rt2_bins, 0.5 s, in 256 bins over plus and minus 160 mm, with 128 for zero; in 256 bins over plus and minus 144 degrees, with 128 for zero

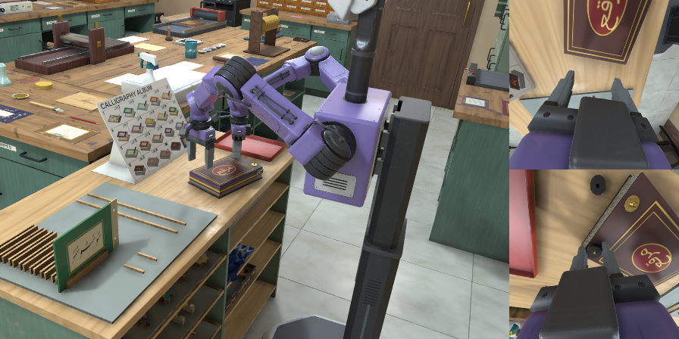R 480 -241 866, 0 0 -100, -43 90 0, 30. L 519 -2 923, -2 -5 -100, -94 34 0, 71. Base. Camera -96 1331 1614, 27 -86 -44, -94 -34 8

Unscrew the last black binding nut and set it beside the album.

0 127 128 129 128 128 72 161 128 128 128 128 128 128 63 128 128 128
